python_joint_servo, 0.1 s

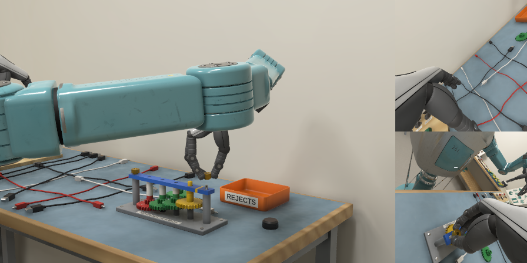R joints 108 42 -93 67 131 -95 -92, 534 -245 116, 1 0 -100, -51 86 -1, 8, tips 15 34 124, 24 58 125, 7 56 125. L joints 80 63 -33 129 72 -105 51, 460 293 206, 0 0 -100, -100 0 0, 96, tips 15 12 123, 21 -106 124, 4 -106 125. Torso joints 222. Base. Camera -269 -860 375, 77 61 -17, 62 -78 -1
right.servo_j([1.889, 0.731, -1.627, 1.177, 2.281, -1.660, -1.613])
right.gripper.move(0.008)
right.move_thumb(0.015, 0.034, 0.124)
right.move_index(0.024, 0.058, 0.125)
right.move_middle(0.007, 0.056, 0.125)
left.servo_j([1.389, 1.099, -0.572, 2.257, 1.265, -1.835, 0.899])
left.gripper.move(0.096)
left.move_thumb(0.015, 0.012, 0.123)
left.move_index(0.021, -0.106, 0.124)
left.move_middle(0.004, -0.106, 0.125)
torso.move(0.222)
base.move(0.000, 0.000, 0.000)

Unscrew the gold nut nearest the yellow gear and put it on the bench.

right.servo_j([1.924, 0.850, -1.627, 1.355, 2.269, -1.463, -1.309])
right.gripper.move(0.000)
right.move_thumb(0.016, 0.046, 0.120)
right.move_index(0.022, 0.050, 0.122)
right.move_middle(0.006, 0.050, 0.122)
left.servo_j([1.390, 1.100, -0.571, 2.257, 1.267, -1.836, 0.898])
